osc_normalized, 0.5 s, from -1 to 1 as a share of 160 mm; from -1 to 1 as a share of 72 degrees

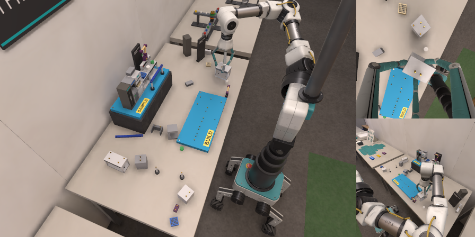R 453 -286 165, 0 -1 -100, -100 9 0, 56, tips 0 -32 198, 31 18 199, -31 18 199. Base. Camera 180 778 1084, 29 -53 -80, -89 -45 -3

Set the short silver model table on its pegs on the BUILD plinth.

[-0.024, 0.609, -0.097, -0.009, 0.001, 0.595, 0.53, 0.000, 0.000, 0.000, 0.000, 0.000, 0.000, 0.000, 0.000, 0.000, 0.000, 0.000, 0.000]
